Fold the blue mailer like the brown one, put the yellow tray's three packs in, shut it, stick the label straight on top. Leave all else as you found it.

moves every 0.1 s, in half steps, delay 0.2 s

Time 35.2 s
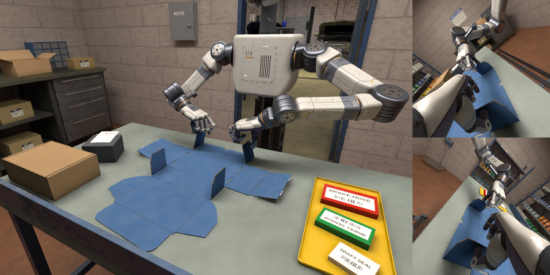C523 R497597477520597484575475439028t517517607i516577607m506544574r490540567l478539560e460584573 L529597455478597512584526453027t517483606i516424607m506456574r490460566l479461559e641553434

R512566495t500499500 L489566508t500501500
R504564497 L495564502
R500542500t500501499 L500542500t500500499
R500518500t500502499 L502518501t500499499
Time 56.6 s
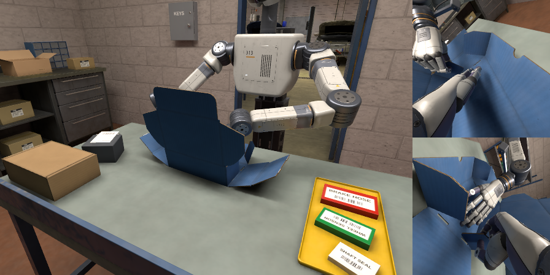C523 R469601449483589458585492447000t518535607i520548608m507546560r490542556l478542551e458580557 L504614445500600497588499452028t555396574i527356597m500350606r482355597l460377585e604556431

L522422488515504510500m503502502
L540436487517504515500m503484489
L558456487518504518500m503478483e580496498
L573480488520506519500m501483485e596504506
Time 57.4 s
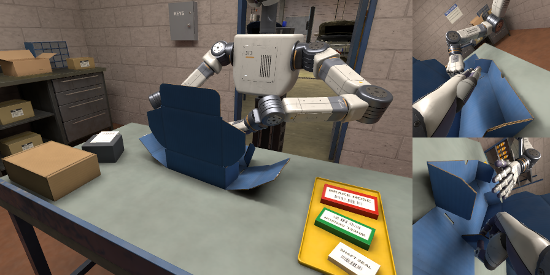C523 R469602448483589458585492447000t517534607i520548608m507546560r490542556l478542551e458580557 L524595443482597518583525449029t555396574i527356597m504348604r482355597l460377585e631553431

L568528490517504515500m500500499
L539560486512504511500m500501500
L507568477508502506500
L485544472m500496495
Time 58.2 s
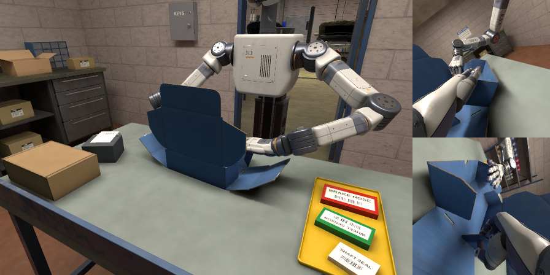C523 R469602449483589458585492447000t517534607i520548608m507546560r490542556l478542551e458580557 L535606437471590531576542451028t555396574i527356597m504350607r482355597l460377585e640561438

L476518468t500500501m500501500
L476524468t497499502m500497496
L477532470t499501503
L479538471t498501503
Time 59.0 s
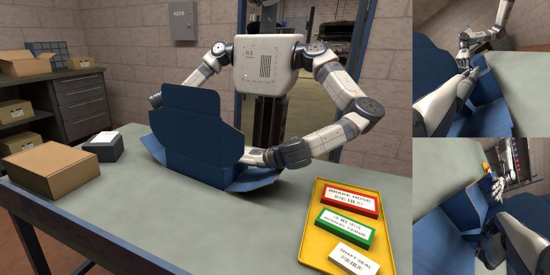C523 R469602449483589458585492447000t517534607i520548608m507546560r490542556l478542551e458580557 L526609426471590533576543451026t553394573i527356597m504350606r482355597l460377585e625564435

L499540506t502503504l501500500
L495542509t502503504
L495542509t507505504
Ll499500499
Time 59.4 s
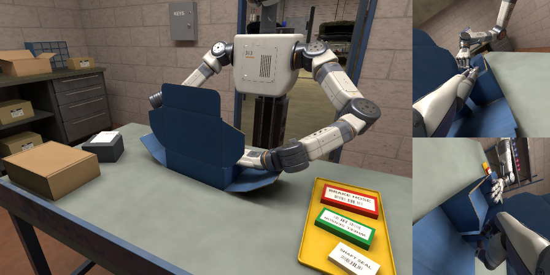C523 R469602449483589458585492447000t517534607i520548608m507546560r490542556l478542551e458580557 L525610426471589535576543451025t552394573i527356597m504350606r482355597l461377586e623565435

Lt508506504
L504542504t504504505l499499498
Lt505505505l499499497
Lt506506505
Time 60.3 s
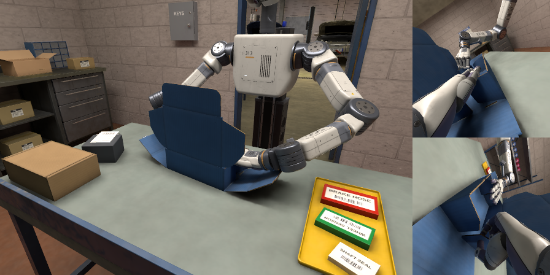C523 R469602449483589458585492447000t517534607i520548608m507546560r490542556l478542551e458580556 L524610427472589535576543451027t555395573i527356597m504350606r482355597l460378587e622565435

R496496496t500494500i499505501 Ll499496492
R498468495t499484498i497522499m500498504r500500503l500499502 Lt505506506l499496492
R499436497501500498500t498483502i497523499m500497508r500499504l501498505 Ll499496493
R500416513502500496500t499489501i497522499m499499506r500498507l500499504 Lt505506506l499497493
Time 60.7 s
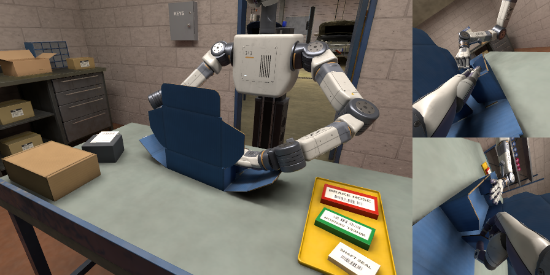C523 R468602449484590460585492447002t517531607i519550609m507546561r490542556l478542551e458580556 L524610427472589535576543452027t556396574i527356597m504350606r482355597l460376584e622565435

R495416536505500491500t500497499m499498508r500500504 Ll499497493
R468442555506498483500m500500506r500501503l500500502 Ll499497493
R436472564509498478500i500501500m500500506r500500502 Lt504506506l499498494
R415494567511498474500r500500502 Ll500498495
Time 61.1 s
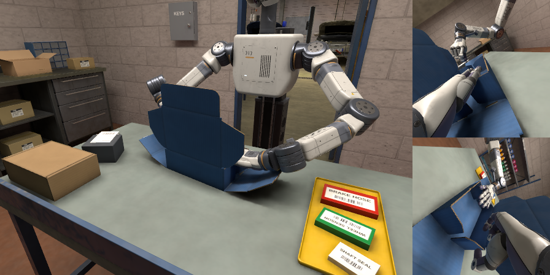C523 R469587453486591461584490447028t516516608i516576608m506543568r490541562l478540556e454575556 L524610427472589535576543452028t556396574i527356597m504350606r482355597l459373579e622565435

R410500567511498474500l500500502 Lt504506506l500499496
R410504567511498474500r500500501 Lt504505506l500499496
R410504567511498474500r500499501 Lt503505506l500499497
R411504565513498475500l501500501 Lt503505505l499500497
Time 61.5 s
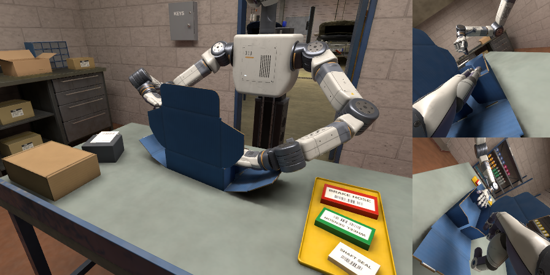C523 R454582467502594466582479448028t516517606i516577608m506543574r490541564l478540557e449571566 L524610427472589535576543452028t555397575i527356597m504350606r482355597l459371577e622565435

R412508563513498475500r500499501 Ll499500497
R424530553512500477500l501499501 Lt504506506l499500497
R438548543510500476500 Lt503505506l500500497
R466538523507498486500 Lt504505505
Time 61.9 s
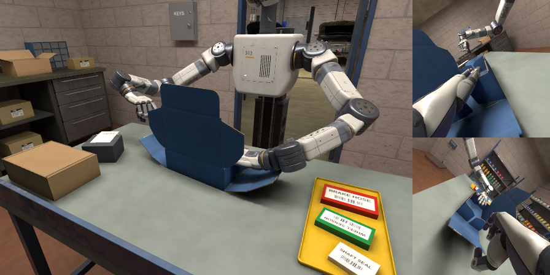C523 R435583483522594474578467447028t516517606i516577608m506543574r490540566l479540559e446566570 L524610427472589535576543452028t554396575i527356597m504350606r482355597l459372577e622565435

R488516505 Lt503504505l500500497
R500504496502500501500 Lt504505505l501504504
Ll501503504
Lt504505505l501503505
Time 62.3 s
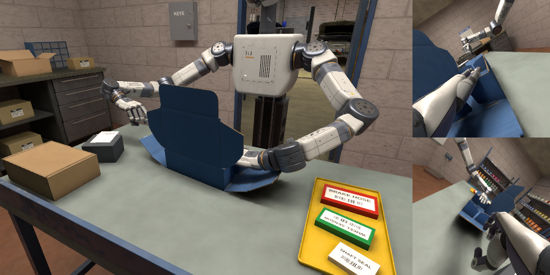C523 R429589488530592477575462446028t516517606i516577608m506543574r490540566l479539560e446566569 L524610427472589535576543452028t555396575i527356597m504350606r482355597l459372574e622565435

Ll501501503
Ll500501503
R499502493 Lm500501500l500501503
Lm500497496l500501503
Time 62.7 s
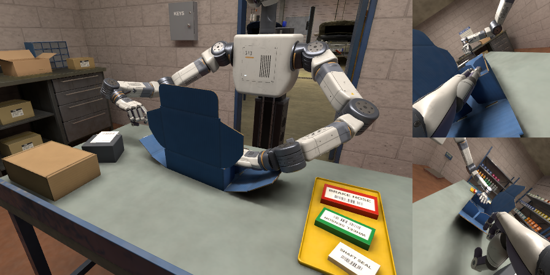C523 R429589488530593477575462445028t516517606i516577608m506543574r490540566l479539560e446566569 L524610427472589535576543452028t556396575i527356597m504350606r482355597l460375580e622565435

Ll500502503
hold
Ll500501501
Ll500501501
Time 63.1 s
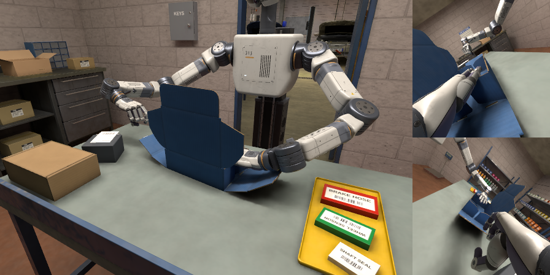C523 R429589488530593477575462445028t516517606i516577608m506543574r490540566l479539560e446566568 L524610427472589535576543452028t556396575i527356597m504350607r482355597l460376583e622565435

Rt500500501i500501502m500500501 Lt503504505
Rt501495509i500507510m499501512r500499505l500500501 Ll500501502
Rt502487515i502518516m498512532r499501524l501497513 Ll501502503
R498504495t498477515i503523513m498540546r498527550l499509538 Lt503505506l500501502
Rt498477508i504517506m499559537r498558550l495542547
Rt499485502i504507501m500544519r499559530l492565528
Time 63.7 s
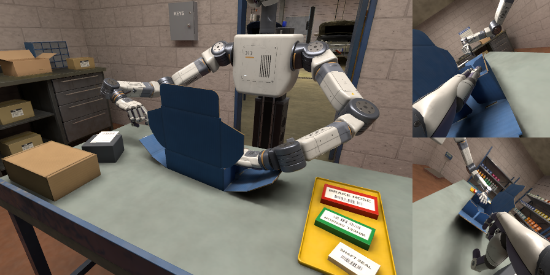C523 R430589488530593477575462445038t518512615i516586619m505544588r490538574l479538563e446566568 L524610427472589535576543452027t556396574i527356597m504350606r482355597l460377585e622565435

Rt500494500i502504500m500525503r499543506l494553506 Lt504506506
Rt499496500i501503500m500511500r500517498l499526495
Rr500509499l500508497 Lt504506506
Rl500504498 Ll500499500
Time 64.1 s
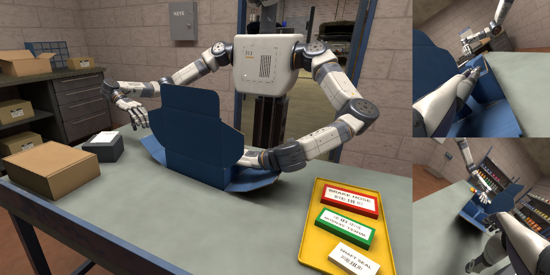C523 R429589488530593477575462445096t516490623i521605624m504600625r488601623l472597605e446566568 L524610427472589535576543452027t555396574i527356597m504350606r482355597l460378586e622565435

Ri500501500l499504498 Lt503505505
Lt505505505l500499499
Rt510510502i501502499m500493500r500496500l500495503
Rt520521501i501493502m500483501r499488502l498490505 Ll500499499
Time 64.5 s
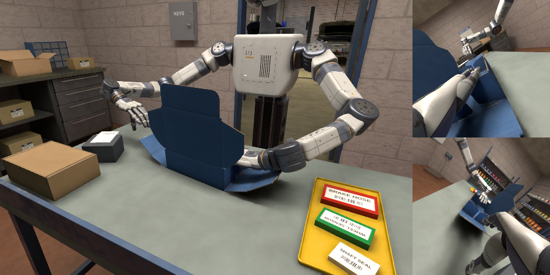C523 R429589488530593477575462445096t515488623i521605624m504606625r488607622l472603603e446566568 L524610427472589535576543452028t554396575i527356597m504350606r482355597l460377586e622565435

Rt519521501i501489503m500483501r499483503l498489505 Ll500500499
Rt515515499i500488503m500484500r499483502l499492503
Rt511507498m500486499r500486500l500494502
Rt511503497i500496500r500491499l501494501 Ll500499498
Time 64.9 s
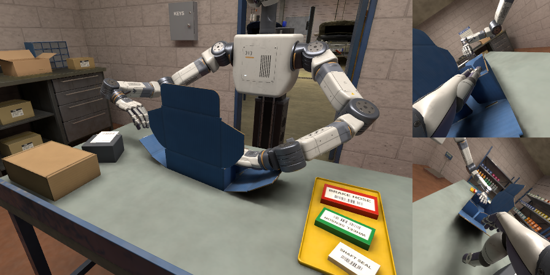C523 R429589488530593477575462445076t532505624i522600626m504592626r487596624l470595607e446566568 L524610427472589535576543452028t556396575i527356597m504350606r482355597l460376585e622565435

Rt510501498i500497500r501493498 Lt503504504l500499498
Rt510500498i500497500r501494498l501496500 Ll499499497
Rt510500497i500495500l501495500 Ll499498497
Rt510501496l501495500 Ll499498496
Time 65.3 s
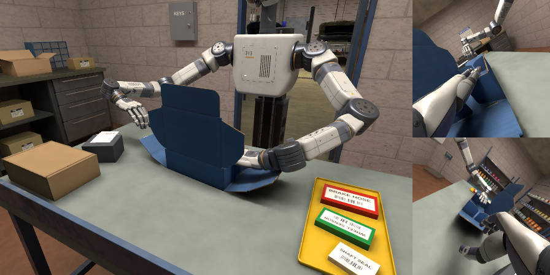C523 R429589488530593477575462445058t546512622i522591627m504578625r487582623l471587609e446566568 L524610427472589535576543452028t556396575i527356597m504350606r482355597l461378587e622565435

Rt510501496i500496500l501496500 Lt504505505l499498495
Rt510501496i500496499 Ll499497494
Rt510501495 Ll499497494
Rt510501495i500497499 Ll499499495
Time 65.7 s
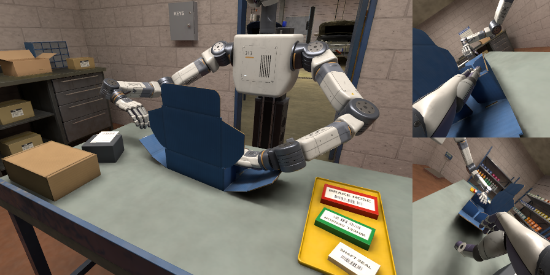C523 R429589488530593477575462445055t558512618i522586627m504578625r488578622l472581609e446566568 L524610427472589535576543451027t555396574i527356597m504350606r482355597l460377586e622565435

Rt510502495i500496499 Ll500500499
R500512496t510502495 Lt504505506l500500499
R503532495t509502494
R506546492t509502494 Ll500500501
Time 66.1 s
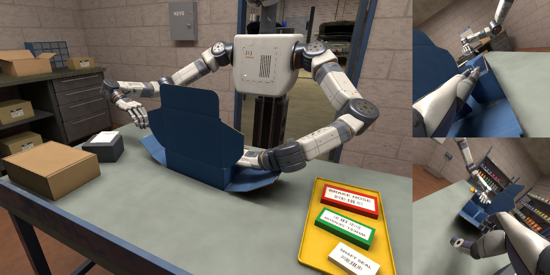C523 R429589488530593477575462445050t572514611i521581626m504578625r488578622l472580609e446566568 L524610427472589535576543452027t555396574i527356597m504350606r482355597l459376580e622565435

R508550488t509502493
R516540481t509503493 Lt503505506l500501502
R528530476 Lt504506506l500501502
R533502470497500496500 Ll500501502
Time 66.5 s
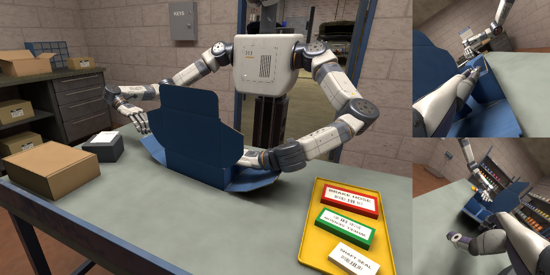C523 R431597487530593477575462445047t584517603i521579626m504578625r488578622l472580609e448569568 L524610427472589535576543452027t556396574i527356597m504350606r482355597l459375580e622565435

R534468468492500489500 Lt503506507l501501503
R537446467488500483500m500503501 Lt502505506
R543444464488500480500m500505501
R548450459490500484500m499505501 Ll500501502
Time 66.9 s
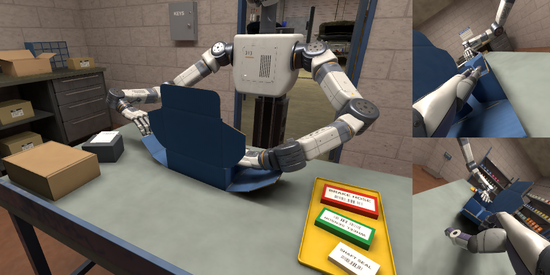C523 R438595482534590474573457447044t588518599i521579626m504576625r488578622l472580609e450572567 L524610427472589535576543451029t558397575i527356597m504350606r482355597l460376583e622565435

R555458454e505506485 Ll500501502
R562466448m499501500e507506481 Lt501504505l500502503
R566476444501500498500m500499499e509508478
R569488443m501496498 Lt501503504
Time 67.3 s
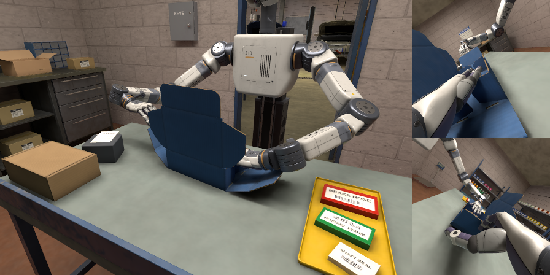C523 R447585475542585469569447450046t588518599i521579626m504580626r488578622l472580609e451573564 L524610427472589535576543451029t558397575i527356597m504350606r482355597l460376584e622565435

R569500443m501494498 Lt501503504
R561506446498500499500m501494499 Lt503504504l499500500
R551508452496500496500 Lt501503504
R540514455495500493500i499500500m500501501 Lt501503504
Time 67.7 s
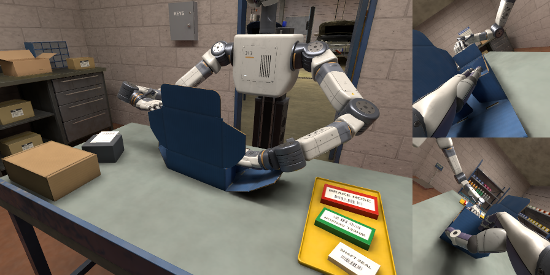C523 R463582464543585469568447450044t588518599i521579625m504576624r488578622l472580609e455576558 L524610427471589534576543451029t557397575i527356597m504350606r482355597l461378586e622565435

R534522459496500491500i499501500m500504502 Lt502504504
R531534462496500491500i498501500 Lt500503505
R529542465495500493500 Lt499502505
R523550469495500493500i499502500 Ll500500499
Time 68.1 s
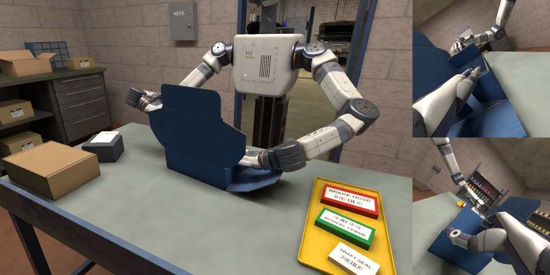C523 R471583457546582466566443452043t588518599i521579625m504575625r488578622l472580609e458579554 L524610427471589534576543451028t556397574i527356597m504350606r482355597l460377586e622565435

R516556472495500493500i501501500m499503500
R509558478499500497500i501500500m498505500 Ll500500499
R503556486506500505500i501499500m498505500 L504542502499500497500t500504505m500501500l501500500
R500552491512500513500m498502500 L504542502t498503506m500497496
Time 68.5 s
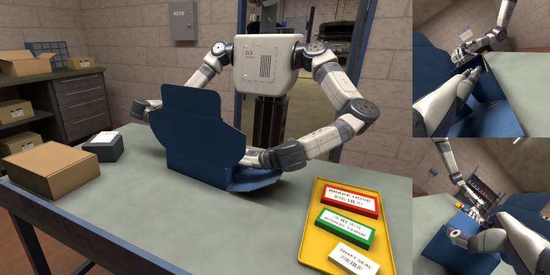C523 R476593451551577462563436455045t588519599i520580625m504578625r488578622l472580609e465584550 L524610427471589535576543451027t556396574i527356597m504350606r482355597l460377585e623565435

R499550493512500517500i501498500m500498500r499499500 Lt499504506
R498550495513500518500i501496500m501496501r499498499
R498550495514502516500i501495500m502496500r499496499 Ll500501502
R498540495512502513500i500495500m502495500r500495499 Lt499503505
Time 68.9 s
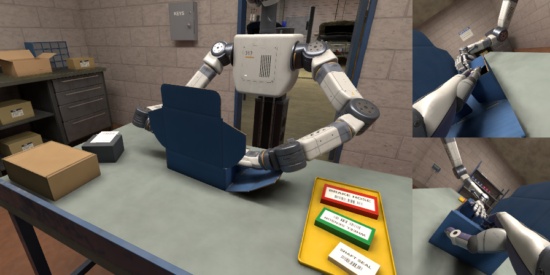C523 R477602450545583467568445452047t588519599i521580625m503581625r487578622l472580609e465584549 L524610427471589535576543451027t555396574i527356597m504351607r482355597l461377585e622565435

R497524496m502495499 Ll499501501
Ri499499500m501499500r501497500 Lt499503505l499500500
Ri498502500m499501500r502499501 Lt498503505l499500500
Ri498504500m498504500r502501502 Lt498502505
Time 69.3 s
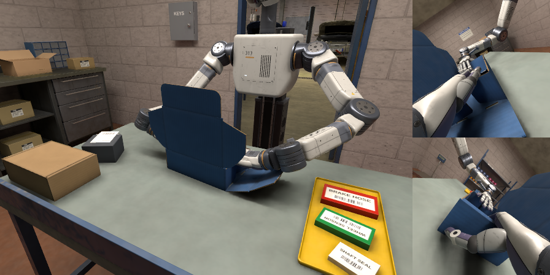C523 R477608450538588472571453448042t588519599i522576625m505576625r487575621l472580609e465584549 L524610427471589535576543451027t554396574i527356597m504350606r482355597l460378586e622565435

Ri500503500m499502500r502503501l501500500 Ll500500499
Rr501503501 Lt498502505l500501500
Ri501500500r499502499l501499501 Ll500500499
Rm500498500r497500498 Lt498503505l500500501
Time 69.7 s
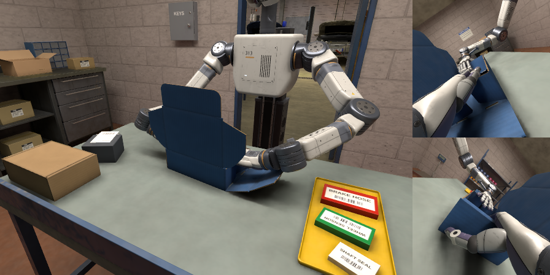C523 R477608450538588472571453448045t588519599i520579626m504579625r489578623l473580609e465584549 L524610427471589535576543451027t554396574i527356597m504350606r482355597l460378586e623565435

Rm500497500l500498501 Lt498503505l500499500
Ri501490501m500491501r499489500l499485500 Lt497503505
Ri502486499m500491501r499485497 Lt496502505
Ri501484497m500492500r500485496l500489500
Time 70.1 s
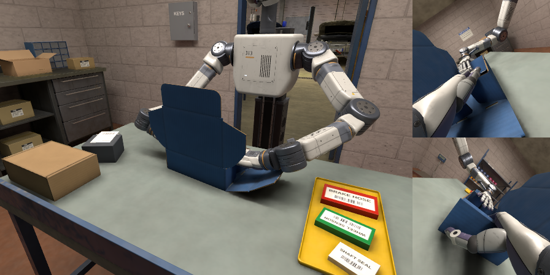C523 R477608450538588472571453448045t588519599i521579626m504579626r487579621l473580610e465584549 L524610427471589535576543451027t553395574i527356597m504350606r482355597l460377585e623565435

Ri500484496m500497500r500485495
R496504496i499485495r501486494l500498500 Lt497501505l500500499
Ri499485494r502486494
Ri498486493r503487493
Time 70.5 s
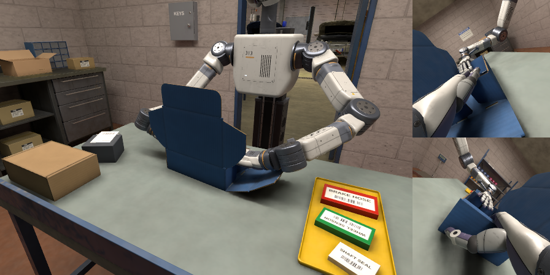C523 R477608450538588472571453448031t588519599i522561623m504570626r486561618l472566610e465584549 L524610427471589535576543451027t551395575i527356597m504350606r482355597l460377586e623565435

Ri498486492r503488492 Lt497503505
Ri499487492r502488492l500497499 Lt498503505l500498497
Ri500488491r501489491l501494499 Lt500504506l500498496
Ri500492494l501494499 Lt502504505l500498496
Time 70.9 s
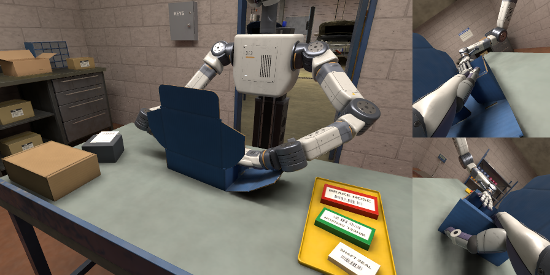C523 R477608450538588472571453448023t588519599i519544615m504570626r489546610l472565610e465584549 L525610427471589535575544451026t550394574i527356597m504350606r482355597l460379588e623565435

Rl501494499 Ll499497495
Lt502504504l499496493
R492504498502500501500l500498500 Ll498496493
R489510499505500507500l499500500 Lt502503504l498496492
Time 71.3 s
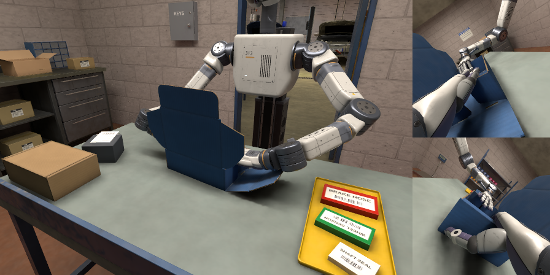C523 R477608450538588472571453448020t588519599i520538611m504570626r490540605l473559609e465584549 L524610427471589534576543451026t550395575i527356597m504350606r482355597l461379587e623565435

R486516502510500512500l499501500 Ll498496492
R486522502508500511500i500496497 Lt501503504l499496492
R488530501l501498499 Lt501503504l499496492
R489538499 Ll500497493
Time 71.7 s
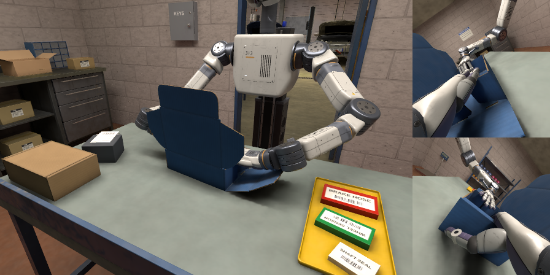C523 R477609451533591476574459447020t588519599i520539611m504570626r489541605l472557609e464583548 L524610427471589534576543451026t549395575i527356597m504350606r482355597l459375582e623565435

R488546501 Lt502503504l500497493
R488556501 Ll500498493
R490562502 Ll499498494
R489564504 Lt503503503l499499495
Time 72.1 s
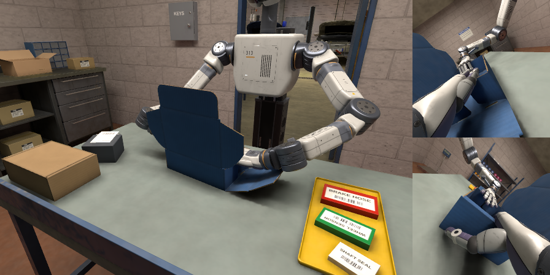C523 R477610450532592475575460448020t588519599i520539611m504570626r489541605l473556608e464583548 L525610427471589534576543451026t547394575i527356597m504350606r482355597l459372578e622565435

Ll500503503
Ll501505506
Rt501498500 Lt504503504l501503505
R489558504505500491500t502495499 Ll500501503
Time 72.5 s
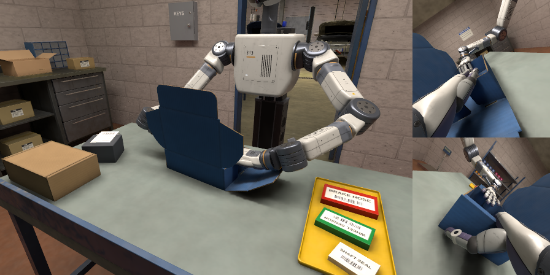C523 R476611450529592475576462447020t589518599i520537610m504570626r490539604l472555608e464583548 L525610427471589535576543451025t546394574i527356597m504350606r482355597l459372574e622565435

R489548504 Ll500500503
R489532504t500501500e499502506 Ll500501503
R489516504t499504500 Ll500502503
R489500504 Lt503503503l500502503
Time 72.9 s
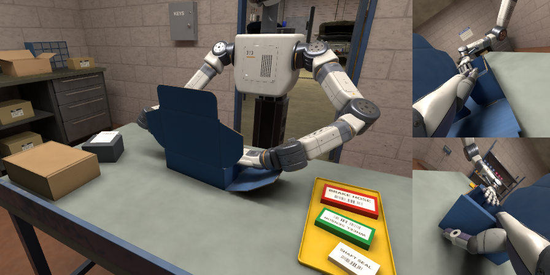C523 R476611450529592475576462447024t590514598i520537610m504570626r490539604l472555608e463582548 L525610427471589535576543451025t548394574i527356597m504350606r482355597l459374579e622565435

R490494502
Lt503503504l500501503
R493498496
hold
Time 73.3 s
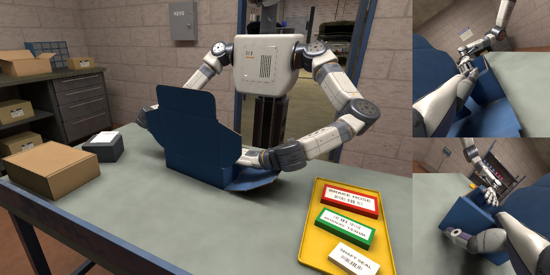C523 R476610451531592477575461447020t589518599i520537611m504570626r490539604l473555608e462582549 L524610427471589534576543451026t549394574i527356597m504350606r482355597l460375582e623565435

Lt503504504l501502503
Lt504505504l501503503
Ri500497495m500493499r501493491l505490495 Ll501503503
Ri499497495m500485494r501491490
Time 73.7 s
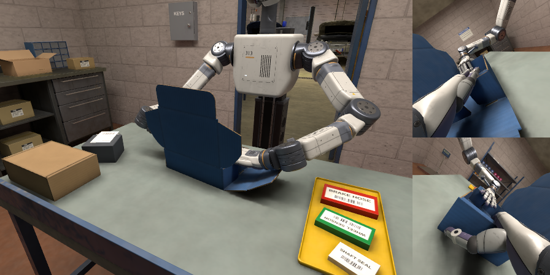C523 R476609451532592477575460447020t589518599i520537611m504570626r490539604l473555608e462582549 L524610427471589534576543451026t551394574i527356597m504350606r482355597l460376584e623565435

Ri499496495m501485494r501491489l504491495 Lt505504504l500499499
Ri498495494m501486493r501492489l502495496 Ll499499498
Rt500498501i498495493m501487492r501492489l502497496 Lt506504504l499499498
Rt500496501i499495493m501487491r502492489l502498497 Lt503503504
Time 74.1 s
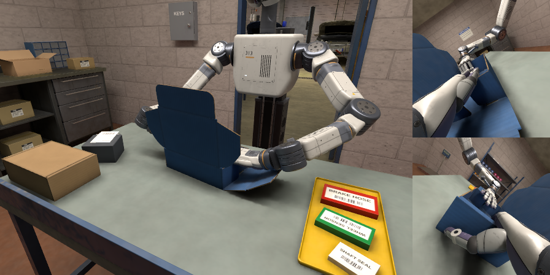C523 R476609451533592477575460447013t589518599i519536608m504557622r490536601l477546603e463582549 L524610427471589534576543451027t549395574i527356597m504350606r482355597l461378587e623565435

Rt501499500i501496494m501488491r502493489l501498497 Lt502502503
Rt503502499i501498495m501492492 Lt501502503m500501500l500499499
Lt501502503m500497496
Ll500499499
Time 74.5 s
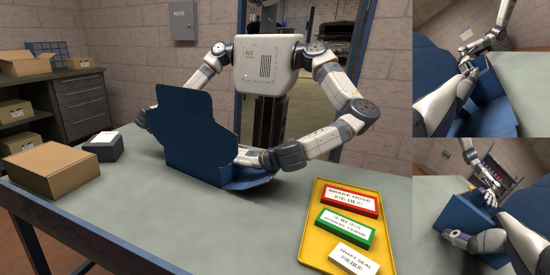C523 R476609451533592477575460447008t591513598i519532601m505541612r491532595l478542599e463582549 L524610427471589534576543451026t550395574i527356597m504350606r482355597l460377585e623565435

hold
Lt501503504
hold
hold
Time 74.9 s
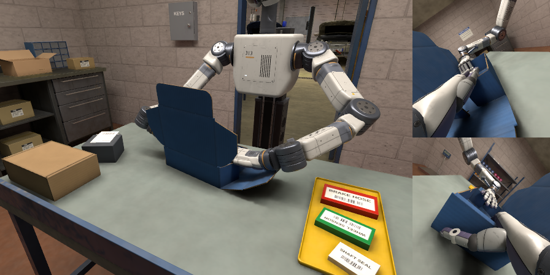C523 R476609451533592477575460447005t594514597i519532599m506537607r491532593l478541597e463582549 L524610427471589534576543451025t549394573i527356597m504350606r482355597l460376583e623565435

R490504497502502501500 Lt501502504
R489508499504502504500
R489516499504502504500 Lt501503504l499500501
R489524499503502504500 Lt501503504
R489532499 Lt500503504l500502502
R489540499t503504497i500502505m500499495r499502506 Lt501502504l500502503
